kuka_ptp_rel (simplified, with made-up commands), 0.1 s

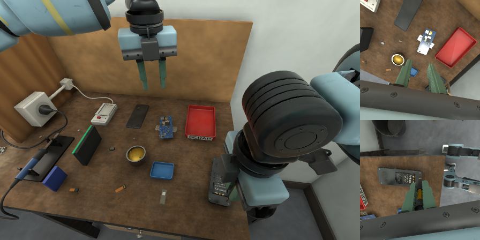R joints 143 29 -97 128 104 -82 -6, 371 -80 88, -1 1 -100, -98 -21 1, 12. L joints 143 25 -88 82 104 -101 79, 567 121 196, 0 0 -100, 35 -94 0, 32. Torso joints 268. Base. Head 8 45. Camera 236 10 410, 70 10 -71, 14 -99 0

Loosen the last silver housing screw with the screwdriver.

R: PTP_REL {A1 -0.05, A2 -2.12, A3 -0.07, A4 -1.43, A5 -0.04, A6 0.46, A7 4.94}
R: GRIP(0.0)
L: PTP_REL {A1 0.03, A2 -0.09, A3 0.00, A4 -0.01, A5 0.01, A6 -0.02, A7 0.08}
